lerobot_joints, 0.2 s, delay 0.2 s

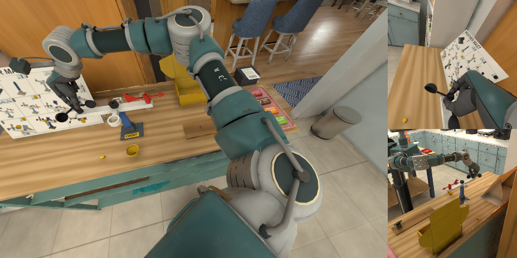R joints 104 25 -104 76 100 -47 30, 661 37 215, -12 22 -97, 90 43 -1, 9, tips 15 29 124, 16 60 126, 7 45 65, -10 42 58, -22 41 53. Torso joints 721. Base. Head -44 56. Camera 106 -52 560, 40 -38 -83, -69 -73 0
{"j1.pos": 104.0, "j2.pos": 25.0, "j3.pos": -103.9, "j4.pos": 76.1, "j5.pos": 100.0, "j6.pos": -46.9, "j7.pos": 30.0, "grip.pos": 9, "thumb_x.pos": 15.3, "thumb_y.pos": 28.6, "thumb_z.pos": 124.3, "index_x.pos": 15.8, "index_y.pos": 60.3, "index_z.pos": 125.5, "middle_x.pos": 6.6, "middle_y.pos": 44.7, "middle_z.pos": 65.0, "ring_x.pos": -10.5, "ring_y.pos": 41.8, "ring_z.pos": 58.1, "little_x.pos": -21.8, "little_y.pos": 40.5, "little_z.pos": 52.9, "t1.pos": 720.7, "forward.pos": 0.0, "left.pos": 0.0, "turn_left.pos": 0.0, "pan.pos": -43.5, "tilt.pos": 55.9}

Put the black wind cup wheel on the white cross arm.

{"j1.pos": 105.1, "j2.pos": 25.3, "j3.pos": -102.5, "j4.pos": 75.4, "j5.pos": 101.2, "j6.pos": -49.0, "j7.pos": 28.8, "grip.pos": 12, "thumb_x.pos": 16.1, "thumb_y.pos": 27.5, "thumb_z.pos": 124.5, "index_x.pos": 15.7, "index_y.pos": 63.0, "index_z.pos": 125.5, "middle_x.pos": 6.6, "middle_y.pos": 44.7, "middle_z.pos": 66.4, "ring_x.pos": -10.6, "ring_y.pos": 41.9, "ring_z.pos": 57.9, "little_x.pos": -21.5, "little_y.pos": 40.5, "little_z.pos": 52.9, "t1.pos": 720.7, "forward.pos": -0.1, "left.pos": 0.2, "turn_left.pos": 0.0, "pan.pos": -43.4, "tilt.pos": 55.8}
